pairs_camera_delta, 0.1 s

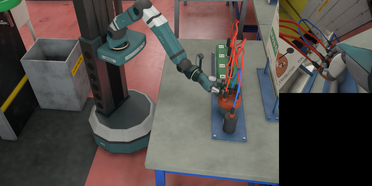R 405 -24 1334, 98 21 -5, -18 70 -69, 2, tips 18 34 105, 19 58 108, 6 45 63. Base. Camera 1029, -8 -74 -67

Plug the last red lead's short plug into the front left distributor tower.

position x=+1 y=+7 z=+8 rotation rx=+0.7 ry=-0.3 rz=+0.2 grip=-2 thumb thumb_x=+2 thumb_y=+20 thumb_z=-12 index index_x=+4 index_y=-21 index_z=-15 middle middle_x=+0 middle_y=+0 middle_z=+0 | base forward=+0 left=+0 turn_left=+0.0
